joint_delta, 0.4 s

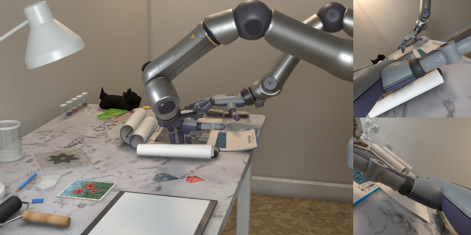R joints -28 75 84 -3 -30 -17, 641 167 725, 33 29 -90, 69 58 44, 99, tips 134 1 35, 28 116 137, 5 117 137, -21 151 116. L joints 42 45 72 34 63 -110, 453 485 752, 1 -18 -98, -64 76 -14, 106, tips 134 0 35, 28 -115 137, 6 -131 135, -18 -117 134. Camera -645 1591 1284, 69 -68 -26, -70 -71 0

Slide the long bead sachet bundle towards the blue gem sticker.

R500503493507517496485t500500500i500496501m500491502r500500500 L500500500500500500499t500500500i500500500m500500500r501501500
